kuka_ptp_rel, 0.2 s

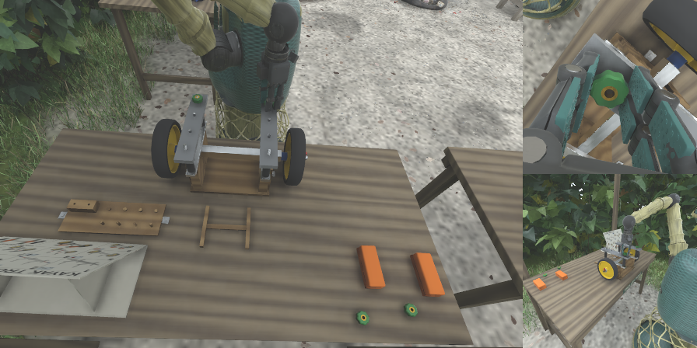R joints 168 34 37 127 -37 -69 141, 487 -146 262, 0 -1 -100, 100 3 0, 32. Torso joints 442. Base. Camera 1063 -436 768, -51 26 -82, 35 93 8

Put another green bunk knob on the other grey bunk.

PTP_REL {A1 -5.35, A2 4.84, A3 7.40, A4 0.35, A5 -4.70, A6 -4.18, A7 -11.88}
GRIP(44.1)
SET_torso({t1 1.3})
